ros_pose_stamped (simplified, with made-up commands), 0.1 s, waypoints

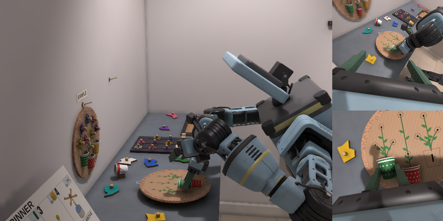R 494 146 857, 39 0 -92, 1 -100 1, 38. L 465 341 1049, 40 -71 -58, -86 -50 1, 110. Base. Camera 352 1472 1506, 16 -95 -26, -99 -16 -1
right_pose: {position: {x: 0.4941, y: 0.1458, z: 0.8572}, orientation: {x: 0.980, y: 0.004, z: 0.199, w: 0.003}}
right_gripper: {position: 0.0378}
left_pose: {position: {x: 0.4648, y: 0.3415, z: 1.0488}, orientation: {x: 0.772, y: -0.442, z: 0.394, w: 0.231}}
left_gripper: {position: 0.1100}
base: {forward: 0.0000, left: 0.0000, turn_left: 0.000}

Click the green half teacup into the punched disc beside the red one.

right_pose: {position: {x: 0.4939, y: 0.1467, z: 0.8495}, orientation: {x: 0.979, y: 0.004, z: 0.202, w: -0.003}}
right_gripper: {position: 0.0319}
left_pose: {position: {x: 0.4651, y: 0.3412, z: 1.0488}, orientation: {x: 0.772, y: -0.442, z: 0.394, w: 0.231}}
base: {forward: -0.0001, left: 0.0005, turn_left: 0.000}
